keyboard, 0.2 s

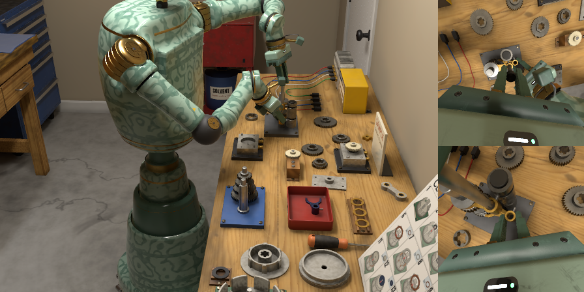R 202 830 1706, 52 80 30, 49 1 -87, 21. L 214 698 1732, 22 97 -13, -51 0 -86, 18. Base. Camera 893, -1 48 88, 100 2 0

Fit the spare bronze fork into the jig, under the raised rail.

R> r1 w1 x21 L> x18
